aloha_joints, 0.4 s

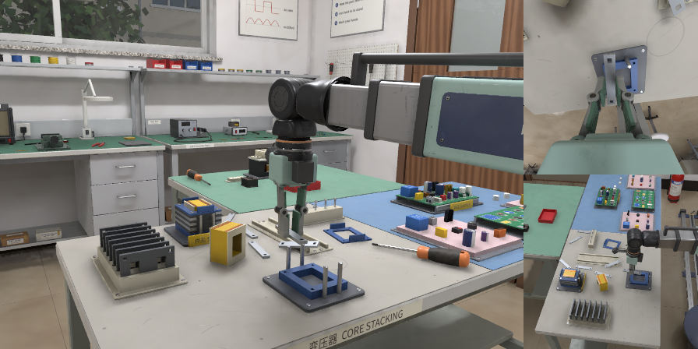R joints -7 93 59 59 0 -93 15, 623 71 105, 0 1 -100, -14 -99 -1, 15. Torso joints 611. Base. Camera 25 510 343, 83 -52 -19, -53 -85 2
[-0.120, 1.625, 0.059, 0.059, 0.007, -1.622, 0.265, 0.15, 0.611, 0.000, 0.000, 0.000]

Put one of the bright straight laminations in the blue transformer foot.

[-0.007, 1.590, 0.038, 0.038, 0.005, -1.587, 0.036, 0.09, 0.611, 0.000, 0.000, 0.000]
